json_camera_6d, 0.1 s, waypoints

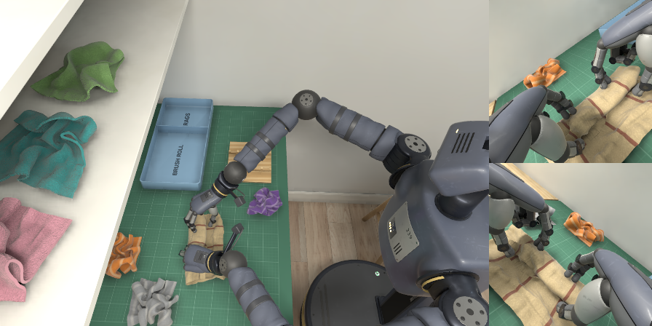R -140 209 1155, -10 79 60, -93 14 -35, 40, tips 15 19 124, 24 75 125, 6 75 125, -10 41 66, -21 40 60. L -143 298 1086, -10 42 90, 94 33 -4, 40, tips 15 -20 124, 24 -75 125, 6 -74 125, -10 -40 66, -22 -39 60. Base. Camera 1840, 0 -63 -78
{"right": {"position": [-0.140, 0.209, 1.155], "rotation": [0.359, 0.591, -0.723, -0.928, 0.140, -0.346], "gripper": 0.040, "thumb": [0.015, 0.019, 0.124], "index": [0.024, 0.075, 0.125], "middle": [0.006, 0.075, 0.125], "ring": [-0.010, 0.041, 0.066], "little": [-0.021, 0.040, 0.060]}, "left": {"position": [-0.143, 0.298, 1.086], "rotation": [0.312, -0.849, 0.427, 0.944, 0.326, -0.041], "gripper": 0.040, "thumb": [0.015, -0.020, 0.124], "index": [0.024, -0.075, 0.125], "middle": [0.006, -0.074, 0.125], "ring": [-0.010, -0.040, 0.066], "little": [-0.022, -0.039, 0.060]}, "base": [0.000, 0.000, 0.000]}

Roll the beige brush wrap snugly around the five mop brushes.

{"right": {"position": [-0.138, 0.208, 1.157], "rotation": [0.358, 0.590, -0.723, -0.928, 0.141, -0.345], "gripper": 0.040, "thumb": [0.015, 0.019, 0.124], "index": [0.024, 0.074, 0.125], "middle": [0.006, 0.075, 0.125], "ring": [-0.010, 0.041, 0.066], "little": [-0.022, 0.040, 0.059]}, "left": {"position": [-0.139, 0.298, 1.086], "rotation": [0.311, -0.849, 0.427, 0.945, 0.326, -0.042], "gripper": 0.040, "thumb": [0.015, -0.019, 0.124], "index": [0.024, -0.074, 0.125], "middle": [0.006, -0.075, 0.125], "ring": [-0.010, -0.040, 0.066], "little": [-0.021, -0.039, 0.059]}, "base": [0.000, 0.000, -0.001]}
